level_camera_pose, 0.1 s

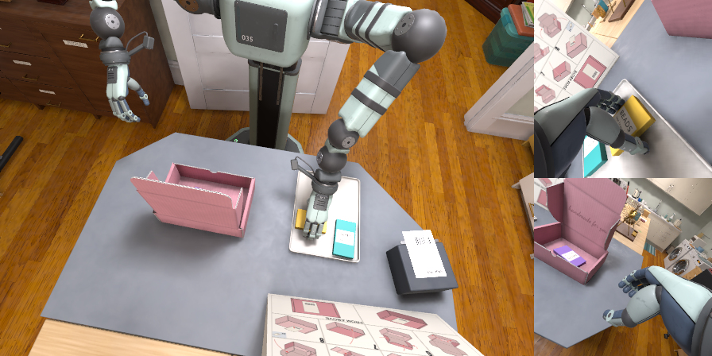R -303 591 508, 33 94 -9, -27 1 -96, 45, tips 13 11 104, 17 68 105, 3 68 105, -11 69 102. L 152 748 271, -1 100 1, 17 0 98, 74, tips 13 4 105, 18 -82 105, 3 -83 105, -11 -82 102. Base. Camera 765, 4 88 47, 100 -5 0
R424648377533594491473501404045t500500500i500500500m500500500r500500500 L538687318499600501517500598074t500500500i500500500m500500500r500500500 B500500500

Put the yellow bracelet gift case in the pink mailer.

R424648377533594491473501404044 L538687318499600501517499598073t500498500i500502500m500502500r500502500
